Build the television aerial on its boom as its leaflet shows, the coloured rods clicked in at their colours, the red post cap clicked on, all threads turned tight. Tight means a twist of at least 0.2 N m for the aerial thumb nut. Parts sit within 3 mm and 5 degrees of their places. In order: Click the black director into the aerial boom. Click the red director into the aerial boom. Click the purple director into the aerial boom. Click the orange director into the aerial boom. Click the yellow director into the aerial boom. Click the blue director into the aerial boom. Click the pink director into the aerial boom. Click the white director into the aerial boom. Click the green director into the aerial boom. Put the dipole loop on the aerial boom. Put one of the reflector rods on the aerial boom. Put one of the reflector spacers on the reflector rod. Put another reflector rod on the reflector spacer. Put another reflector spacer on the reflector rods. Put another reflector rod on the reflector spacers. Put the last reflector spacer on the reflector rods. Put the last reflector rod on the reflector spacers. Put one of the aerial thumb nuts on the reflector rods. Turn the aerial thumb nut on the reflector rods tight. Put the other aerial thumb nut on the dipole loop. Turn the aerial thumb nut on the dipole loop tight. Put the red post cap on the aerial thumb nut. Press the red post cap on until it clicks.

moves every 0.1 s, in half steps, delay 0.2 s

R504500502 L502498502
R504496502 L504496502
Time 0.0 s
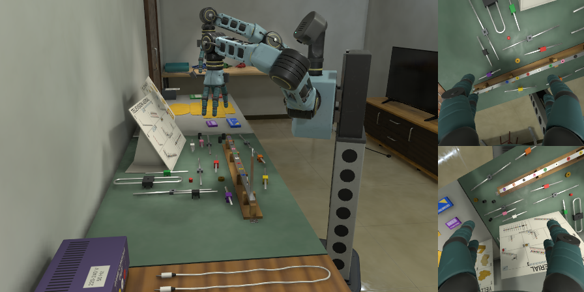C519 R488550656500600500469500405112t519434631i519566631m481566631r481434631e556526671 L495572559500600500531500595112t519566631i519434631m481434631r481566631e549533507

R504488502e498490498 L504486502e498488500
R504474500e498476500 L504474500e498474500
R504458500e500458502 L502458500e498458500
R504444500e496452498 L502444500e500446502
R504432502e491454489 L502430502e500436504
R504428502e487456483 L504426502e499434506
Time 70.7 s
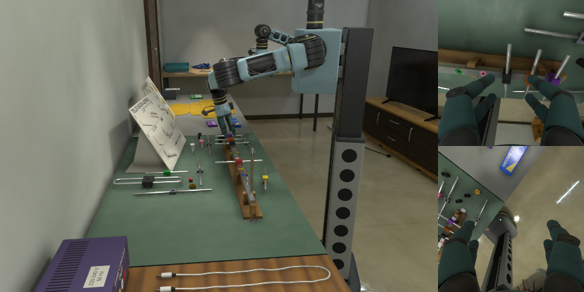C519 R550568722500600500572500570112t519434631i519566631m481566631r481434631e625538732 L506616629524597504480501598051t518534631i519466631m481467631r481533631e506543556

B515520577
B516520579
B515520578
B515519575
B514517570
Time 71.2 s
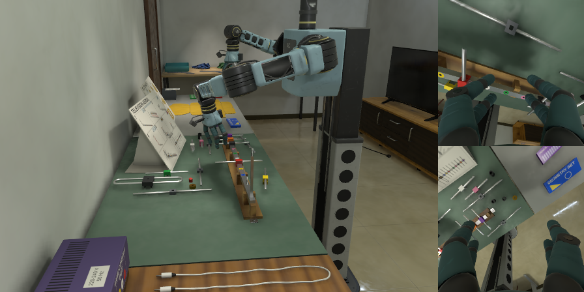C519 R512568695500600500550500587112t519434631i519566631m481566631r481434631e583538725 L495616593522597510454501589051t518534631i519466631m481467631r481533631e514543524

B513516564
B511514555
B509511544
B506508533
B504505521
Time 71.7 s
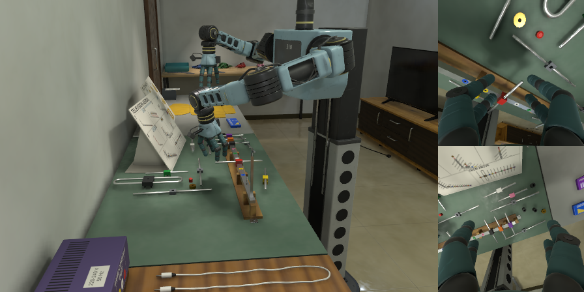C519 R486568663500600500528500596112t519434631i519566631m481566631r481434631e546539708 L493616561519597515434501575051t518534631i519466631m481467631r481533631e529543497

hold
hold
L502498502 B500500500
L508492501500496500500
L518488500500490500500
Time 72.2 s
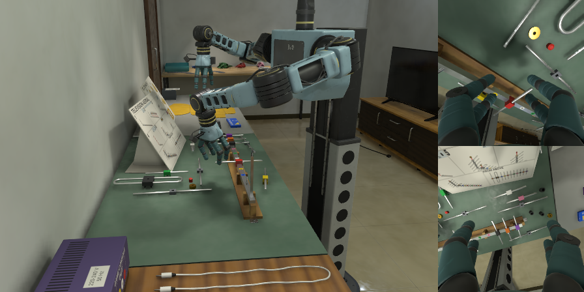C519 R482568656500600500523500597112t519434631i519566631m481566631r481434631e537539703 L494616554518597516431501572051t518534631i519466631m481467631r481533631e535543490

L542488504502480500500
L569494512500470500500
L599506521500460500500
L622518527500452500500
L636528528502450500500
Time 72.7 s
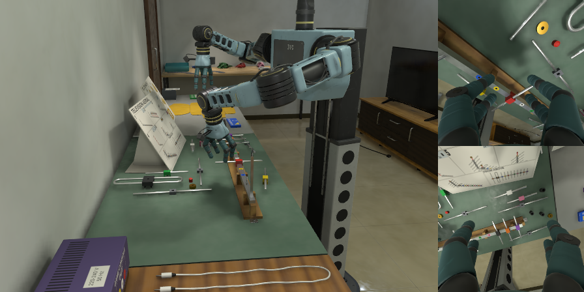C519 R481568656500600500523500597112t519434631i519566631m481566631r481434631e537538702 L501615555516597518423501564051t518534631i519466631m481467631r481533631e537543487

L642534528502448500500
L642540528502448498500
L636546530502448498500
L618550526502454498500
L595552520502460500500
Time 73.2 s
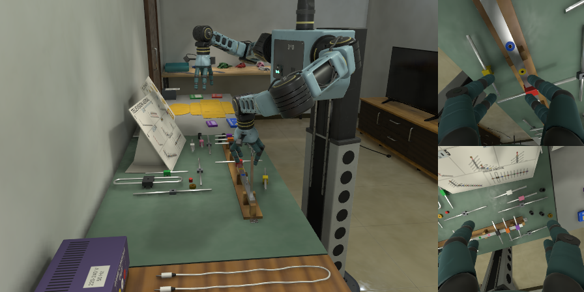C519 R481568656500600500523500597112t519434631i519566631m481566631r481434631e537538702 L526621560508597522406500534051t518534631i519466631m481467631r481533631e545547479

L561548513502472500500
L534540505
L514526501
hold
hold
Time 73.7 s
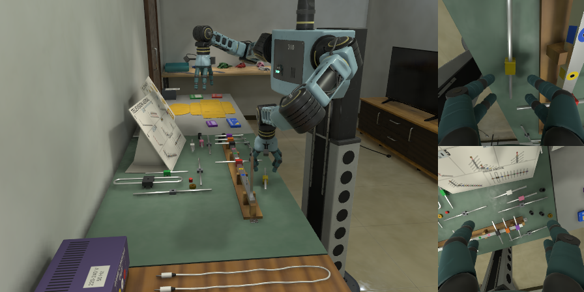C519 R481568656500600500523500597112t519434631i519566631m481566631r481434631e537538702 L541630564503597524401500513051t518534631i519466631m481467631r481533631e552556478

hold
hold
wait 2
L500512498t500488500i500512500m500512500r500488500
L500526496e497504506
L502534496t500488500i500512500m500512500r500488500
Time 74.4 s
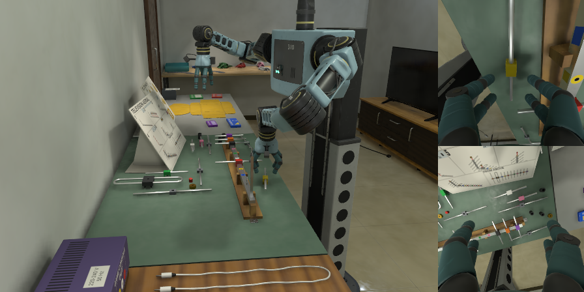C519 R481568656500600500523500597112t519434631i519566631m481566631r481434631e537538702 L541631564503597524401500512050t518533631i519467631m481467631r481532631e552557478

L502534496t500488500i500512500m500513500r500488500
L502526498t500497499i500504499m500504499r500496499
Lt500492497i500512496m500512496r500488496
Lt500497499i500504499m500504499r500496499
Lt500491497i500512496m500512496r500488496
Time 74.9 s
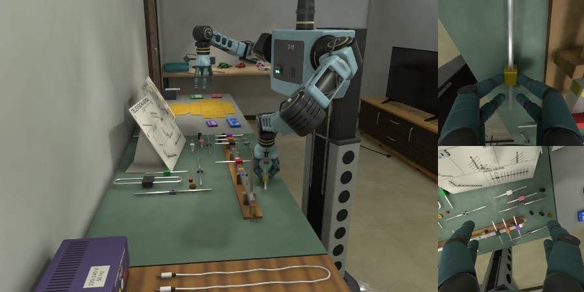C519 R481568656500600500523500597112t519434631i519566631m481566631r481434631e537538702 L541637563503597524401500512019t518517631i519482631m481483631r481517631e552559479

Lt500486495i500520492m500517493r500484493
Lt500484494i500523490m500518491r500482491
Lr500487493
hold
Li500523489
hold
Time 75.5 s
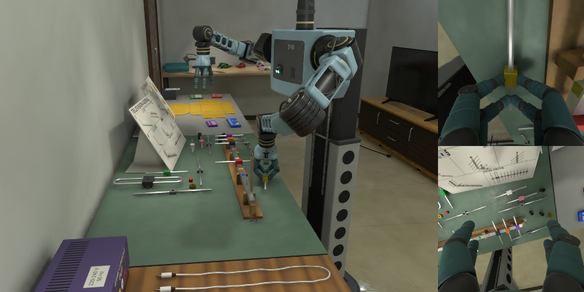C519 R481568656500600500523500597112t519434631i519566631m481566631r481434631e537538702 L541638563503597524401500512014t518514630i519484630m481495627r481506627e552559479

hold
L502490498
L502478496500502500500
L501454488500514500500
L496436478500532500500
L487426469500556500500
L475428466500574500500
L462436473500588500500
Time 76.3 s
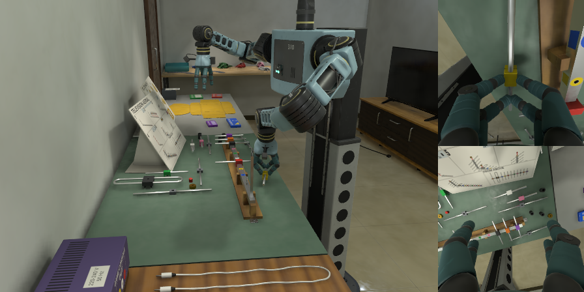C519 R481568656500600500523500597112t519434631i519566631m481566631r481434631e537538702 L540631561505597524402500522014t518514630i519484630m481495627r481506627e552556477

L451446484500594498500
L444458497500598498500
L441466507500598498500
L442476515502598500500
L446484517502594500500
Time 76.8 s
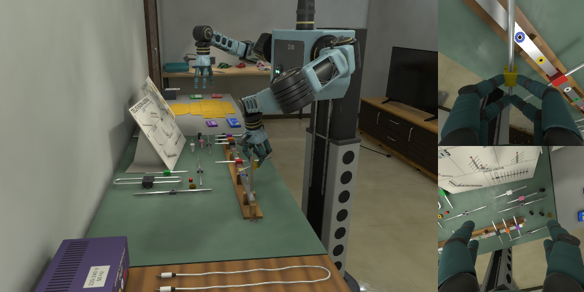C519 R481568656500600500523500597112t519434631i519566631m481566631r481434631e537538702 L532620557518597516431501573014t518514630i519484630m481495627r481506627e545544478

L456496516502586500500
L469508511500574502500
L483520507500550502500
L494524503500528502500e486506525
L498520500e493504513
